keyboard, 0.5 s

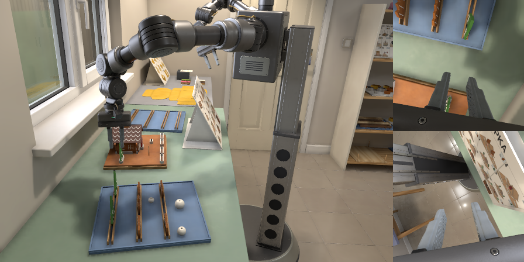R 103 294 1668, 38 84 -38, -83 49 26, 40. L -276 477 1004, 2 99 -11, -99 0 -16, 27. Base. Camera 636, 1 38 92, 100 -3 0

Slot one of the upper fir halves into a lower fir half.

L> d9 f25 s68 k1 q1
